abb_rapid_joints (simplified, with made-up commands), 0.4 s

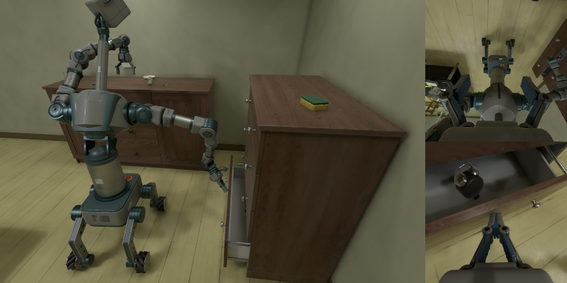R joints 20 81 -57 91 -138 65 -27, 139 -668 288, -45 -55 -70, -87 46 20, 0. L joints 170 1 -124 49 -23 115 -137, 566 31 941, -31 0 -95, 0 -100 0, 96. Torso joints 9. Base. Camera -881 -632 1240, 87 4 -50, 4 -100 -1
T_ROB_R: MoveAbsJ [19.6,80.6,-56.7,90.9,-138.1,65.2,-26.7], v10, fine, tool0;
T_ROB_R: g_MoveTo 0.0;
T_ROB_L: MoveAbsJ [170.3,0.6,-123.9,49.0,-23.4,114.7,-137.0], v10, fine, tool0;
T_ROB_L: g_MoveTo 96.0;
Set_torso [8.8];
Set_base [0.0,0.0,0.0];

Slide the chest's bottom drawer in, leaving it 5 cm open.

T_ROB_R: MoveAbsJ [19.3,80.8,-56.4,80.8,-135.5,58.5,-33.8], v150, fine, tool0;
T_ROB_R: g_MoveTo 0.1;
T_ROB_L: MoveAbsJ [170.3,0.7,-123.9,49.1,-23.4,114.7,-137.0], v10, fine, tool0;
